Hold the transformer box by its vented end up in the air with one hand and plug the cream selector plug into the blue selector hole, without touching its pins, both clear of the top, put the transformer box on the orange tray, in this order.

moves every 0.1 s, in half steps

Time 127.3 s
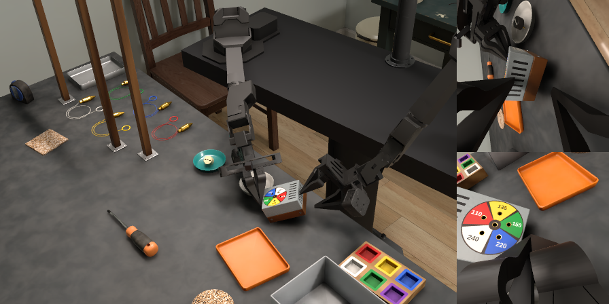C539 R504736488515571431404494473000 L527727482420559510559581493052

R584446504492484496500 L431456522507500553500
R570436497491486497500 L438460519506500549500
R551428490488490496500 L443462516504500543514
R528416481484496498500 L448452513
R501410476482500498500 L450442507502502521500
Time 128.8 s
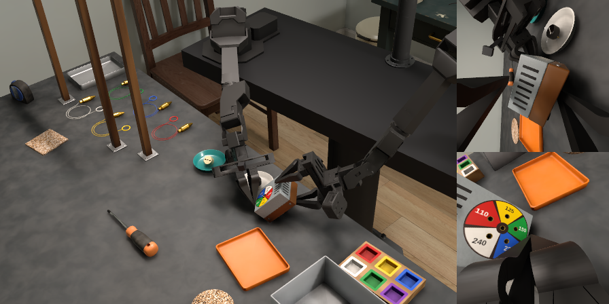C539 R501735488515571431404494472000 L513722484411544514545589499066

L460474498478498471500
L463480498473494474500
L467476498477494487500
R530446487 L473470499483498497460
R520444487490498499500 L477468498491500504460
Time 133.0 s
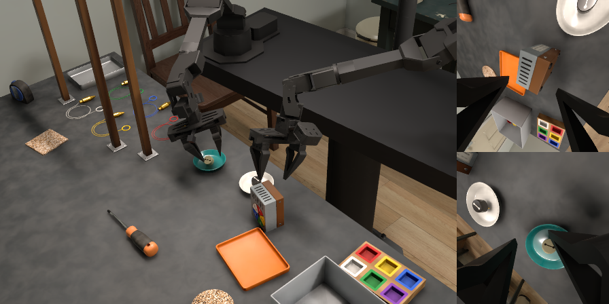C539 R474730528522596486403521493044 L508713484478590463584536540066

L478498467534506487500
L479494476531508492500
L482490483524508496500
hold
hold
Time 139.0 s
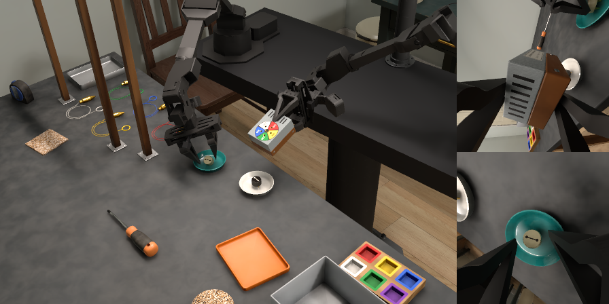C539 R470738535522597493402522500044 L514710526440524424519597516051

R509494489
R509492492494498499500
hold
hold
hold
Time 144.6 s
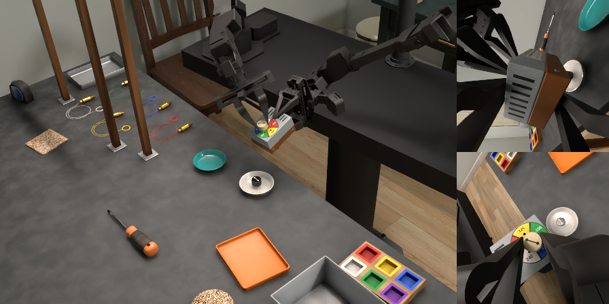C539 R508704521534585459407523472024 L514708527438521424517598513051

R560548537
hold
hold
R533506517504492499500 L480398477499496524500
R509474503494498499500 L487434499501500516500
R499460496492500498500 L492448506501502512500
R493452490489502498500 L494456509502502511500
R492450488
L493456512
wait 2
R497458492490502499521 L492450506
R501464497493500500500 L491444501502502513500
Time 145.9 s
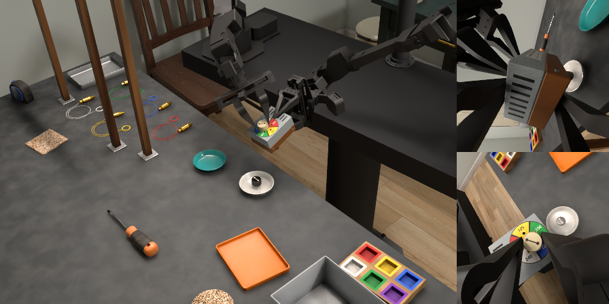C539 R508704522533585459407523472042 L514708527438521424517598513051

R501466497
R500462500
R491436501487502499500
R480408506483504499500
R472382530
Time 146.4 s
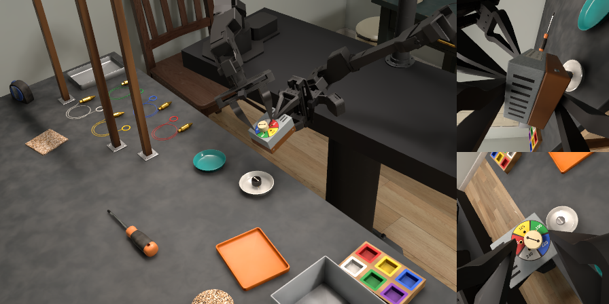C539 R508702522533585458407523472045 L514709527438521424518598513051

R465376559484506498500 L488438496
R469392595492506498500 L480436470499506510500
R479414620497504499500 L471432438500510507500
R490430634500504500500 L461430398502512503500
R496442635 L455426367504514502500
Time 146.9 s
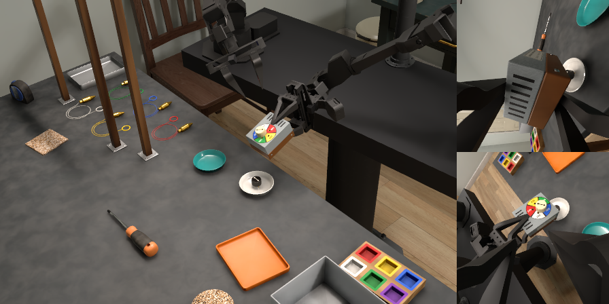C539 R504688540532584456406523474045 L512710521435523427522597512051

R497448625497502499500 L450432353504514499500
R492456606 L449436351507516500500
R491464573 L450436356507516500500
R491472540494502499500 L452436359507516503500
L452448359507516503500
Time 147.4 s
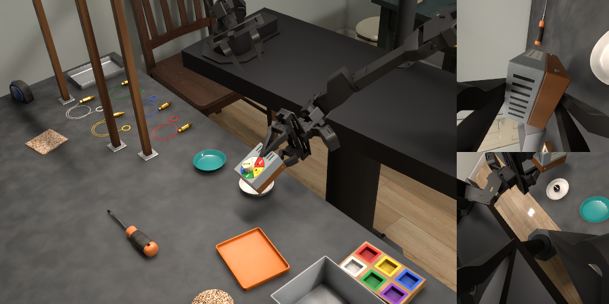C539 R503683559532585458406523475045 L505712492432534435532593515051

L452462356507514503500
L452464352505512504500
L449464351503510505500
L447468355502510506500
L447478367502510506500
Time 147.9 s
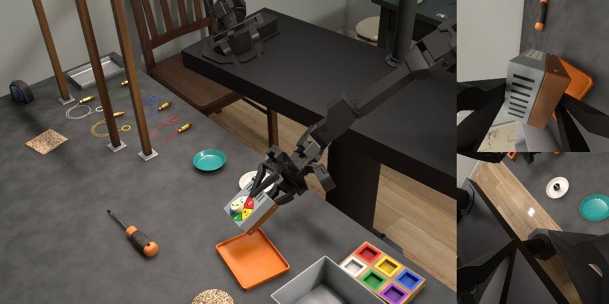C539 R503684559532585458406523475045 L499716464430542442538591519051

L451476383
L456468405498506508500
L462458436
hold
L475444488493504512500
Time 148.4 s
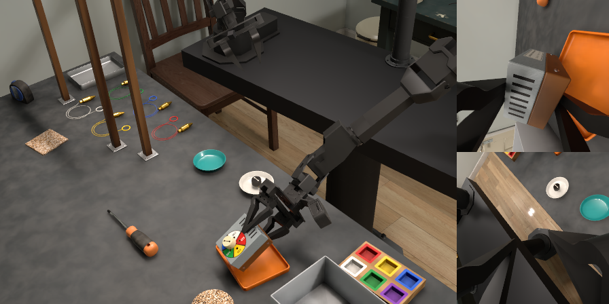C539 R503684559532585458406523475045 L495721446429545445540589521051

hold
hold
L477452506497502514500
L473462513
L472472519497502514500
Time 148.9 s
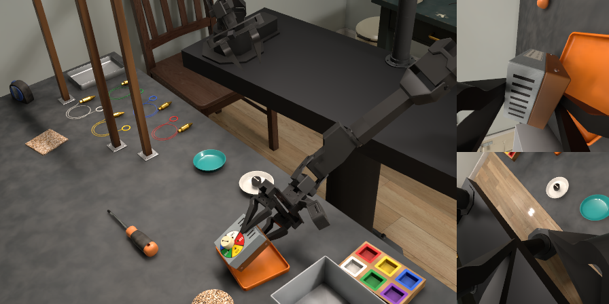C539 R503684559532585458406523475045 L494721447428544447540590520051

L471478522496502515500
L472476516
L475474509494502513500
hold
L478452496
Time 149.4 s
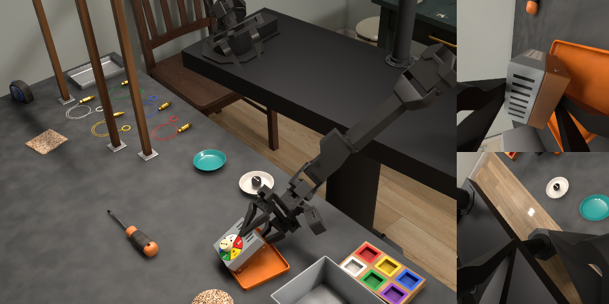C539 R503684559532585458406523475045 L493728451427544448539590521051

L479448494
hold
L481444493496498512515
L480420492
L480400492498498511500
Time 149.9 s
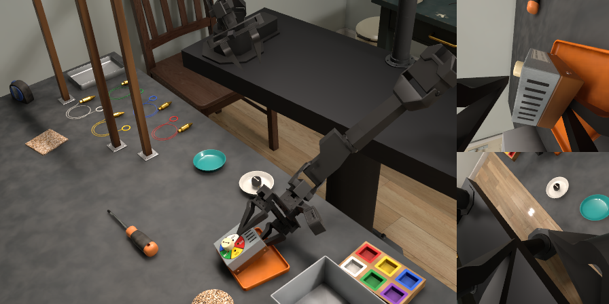C539 R503684559532585458406523475045 L493728450427544447540590520066

L488404501502500506500
L497412509506502501500
L506428516508502497500
L513448520510502493500
L515458519510500493500
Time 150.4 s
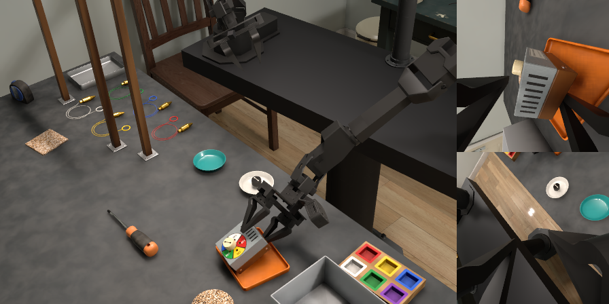C539 R503684559532585458406523475045 L496727452432554451549584524066

L512456518507500496500
L509450518506500501500
L511446519503500505500
L513440523500500507500
L514432524
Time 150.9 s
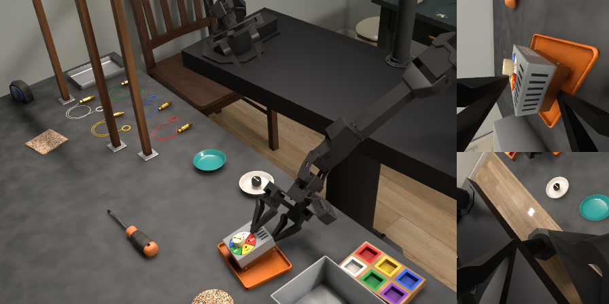C539 R503684559532585458406523475045 L501729455436560453553579529066

L517416529
L521400532496504512500
L532384537496506512500
L540376538497508514500
L543364539497506517500
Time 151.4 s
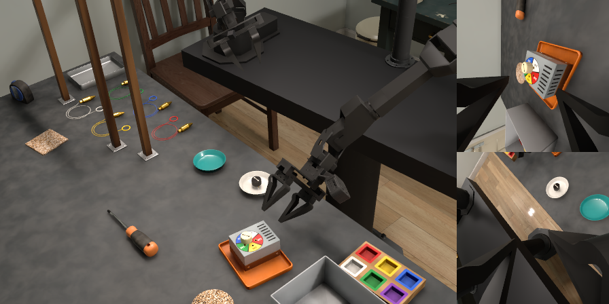C539 R503684559532585458406523475045 L508717462433558454552581526066

L539360537498506518500
L535366532496506519500
L529378526498506518500
L521406517
L509432511498502511500
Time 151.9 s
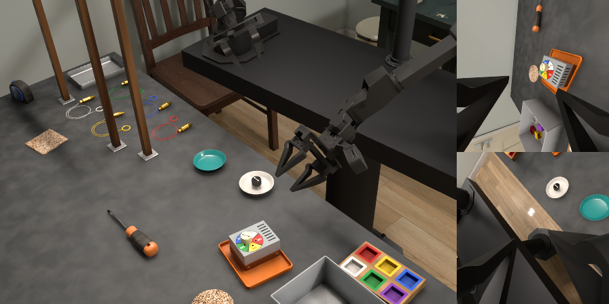C539 R503684559532585458406523475045 L515699466428553455547585525066

hold
hold
hold
hold
hold
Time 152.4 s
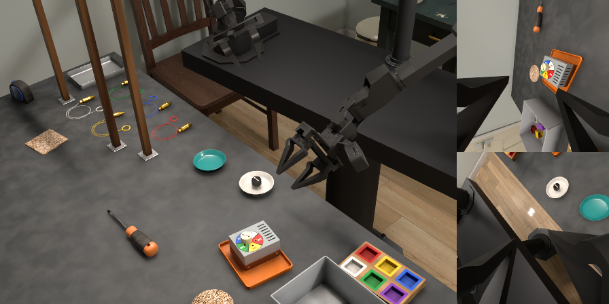C539 R503684559532585458406523475045 L515699467428552455546585525066

hold
hold
hold
hold
hold
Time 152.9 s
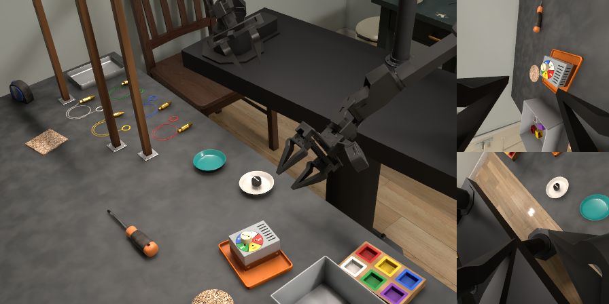C539 R503684559532585458406523475045 L515699467428552455546585525066

done
